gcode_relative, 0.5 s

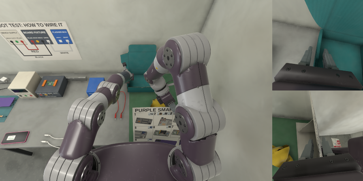R 309 -220 249, -44 -54 -71, -86 2 51, 30. L 701 28 65, 62 -1 -78, -2 -100 0, 38. Base. Head -3 54. Camera 17 -4 845, 58 -3 -81, -5 -100 0

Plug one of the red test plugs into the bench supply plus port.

T1 G91 G1 X23.0 Y-0.7 Z40.1
T2 G91 G1 X-23.0 Y6.3 Z50.4 A4.0 B0.8 C-11.0 S43.0
